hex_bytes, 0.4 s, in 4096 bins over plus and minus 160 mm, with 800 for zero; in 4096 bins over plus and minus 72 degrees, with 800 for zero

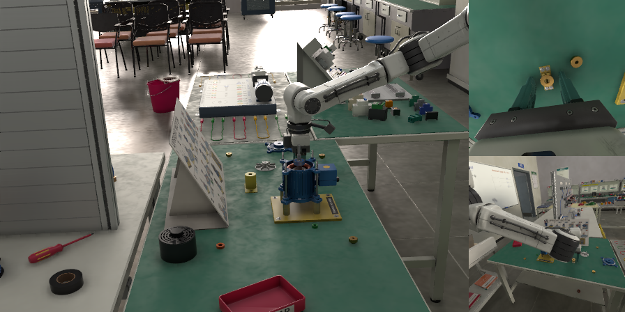R 163 614 1464, 0 100 0, 1 0 -100, 46. Base. Camera 1369, -2 36 93, 100 5 0

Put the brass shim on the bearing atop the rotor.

8018017FE800800803FFF800800800
